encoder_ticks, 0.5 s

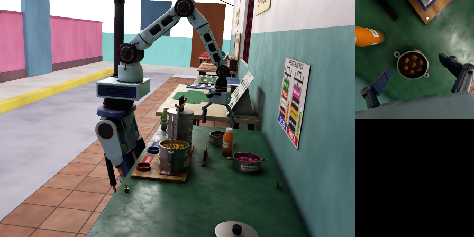R joints 11 44 8 107 -11 30 120, 497 -34 101, -2 1 -100, -90 43 2, 138. Torso joints 422. Base. Camera 496 -1684 548, -12 96 -25, 99 14 5
2170,2553,2139,3267,1928,2392,3411,138,422,0,0,2048

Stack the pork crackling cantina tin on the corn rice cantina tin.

2133,2613,2128,3205,1928,2386,3425,138,422,0,0,2048
